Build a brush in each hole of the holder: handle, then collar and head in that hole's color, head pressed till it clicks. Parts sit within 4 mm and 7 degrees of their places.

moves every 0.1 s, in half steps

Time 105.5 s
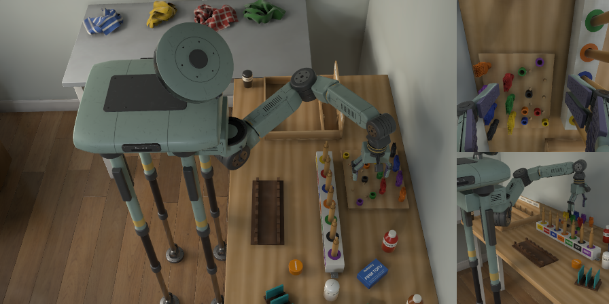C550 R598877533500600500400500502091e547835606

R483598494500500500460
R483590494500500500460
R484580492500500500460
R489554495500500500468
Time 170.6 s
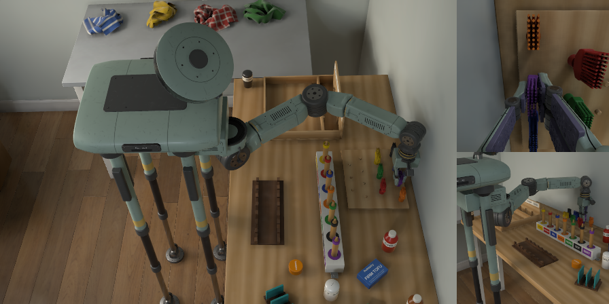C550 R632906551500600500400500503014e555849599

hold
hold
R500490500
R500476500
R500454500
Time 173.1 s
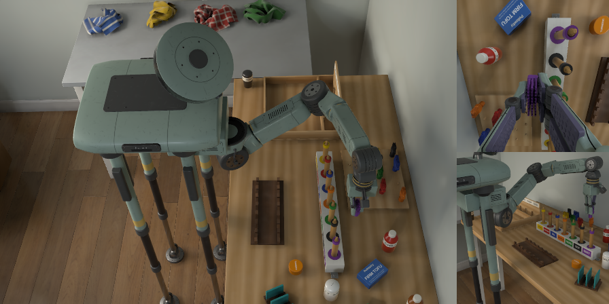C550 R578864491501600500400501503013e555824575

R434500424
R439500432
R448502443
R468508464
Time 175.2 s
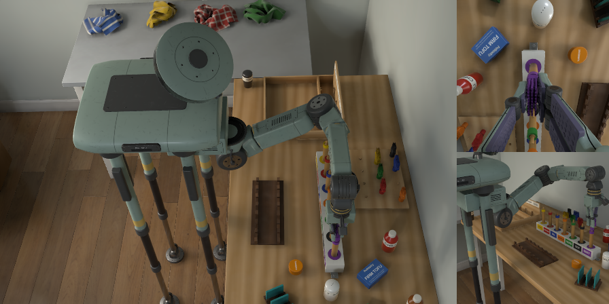C550 R563871474502600499400502502013e558826563

R500518500
R500522500
R503526499
R503502499
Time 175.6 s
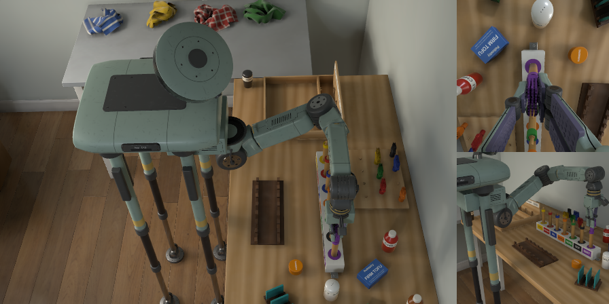C550 R563872474502600499400502502013e558826563

hold
hold
hold
hold
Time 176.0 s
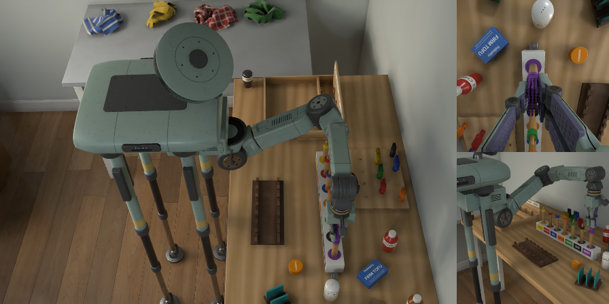C550 R563872474502600499400502502013e558826563

hold
R500500500
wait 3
R500500500500500500513
hold
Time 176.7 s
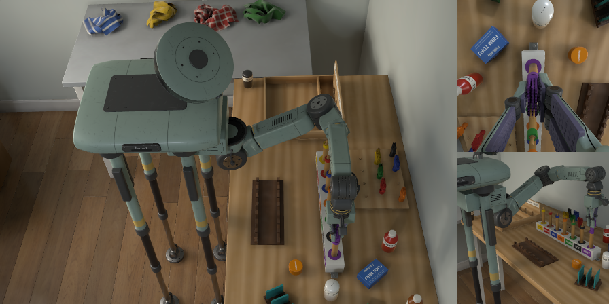C550 R563872474502600499400502502016e558826563

hold
hold
R500498500
R500490500
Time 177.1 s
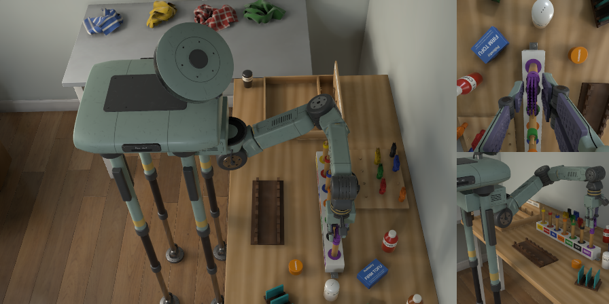C550 R563871474502600499400502502026e558826563

R502474501
R502450501
R505434510500500500504
R523448540
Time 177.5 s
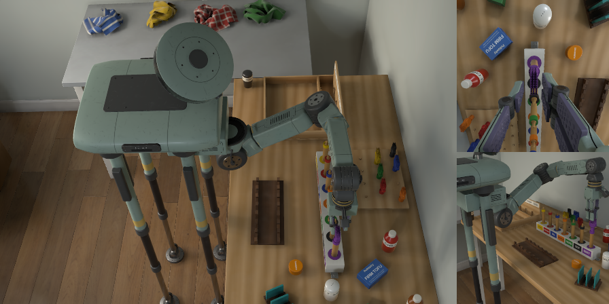C550 R564860476502600499400502502027e556822563

R543470571
R556490588
R557498591502502501500
R558502589
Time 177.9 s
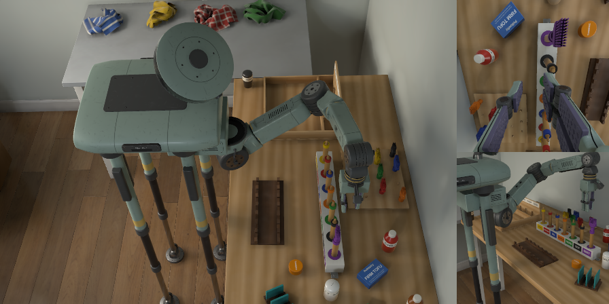C550 R576858494501600499400501503030e555823577

R557500591
R558500592
R557502591500502500500
R555502590
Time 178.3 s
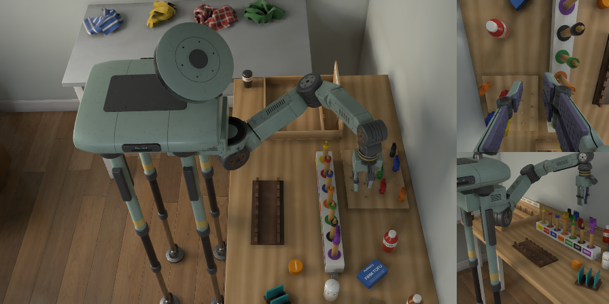C550 R588858514501600499400501504030e552827591

R556504588
R558510589
R556516588503502499500
R555524590
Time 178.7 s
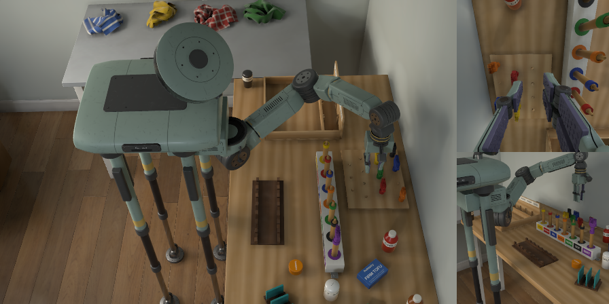C550 R600861534501600500400501505030e549831600

R554530585
R553538582500500500500e481504531
R553544582e479502530
R550546580500502500500
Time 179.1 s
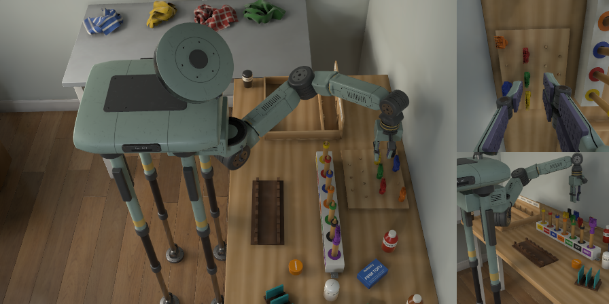C550 R612869552500600499400500505030e545834608

R550550580
R551552581
R550552580
R549552577501502498500
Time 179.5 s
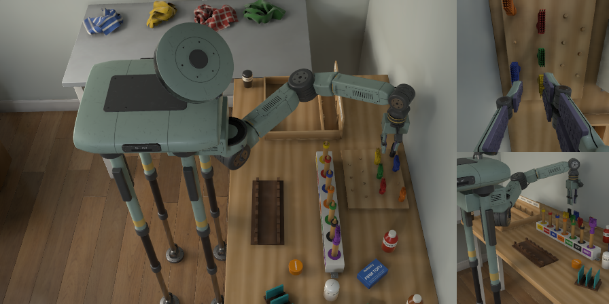C550 R623881570500600499400500506030e545841611

R549552577
R544546569
R537538558
R525526539
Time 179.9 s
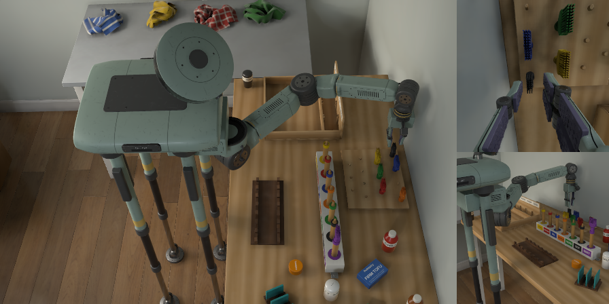C550 R631890584500600499400500507030e547846612

R514514523
R506506509
hold
R501500498502500501500
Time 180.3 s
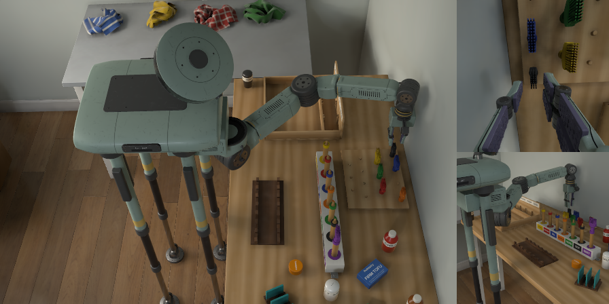C550 R633891586500600499400500507030e547848611

hold
hold
R499508502
R499520502500498500500
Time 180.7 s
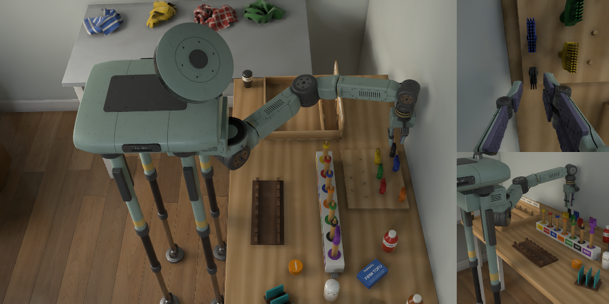C550 R633893586500600500400500507030e548848611

R498540499500496500500
R498552499500494500500
R499548502
R499540502500496500500
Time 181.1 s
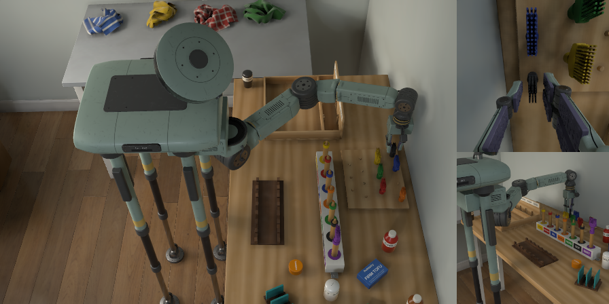C550 R632903586500600500400500503030e547852613

R500528500
R500522500500500500477
R500512500
R500506500
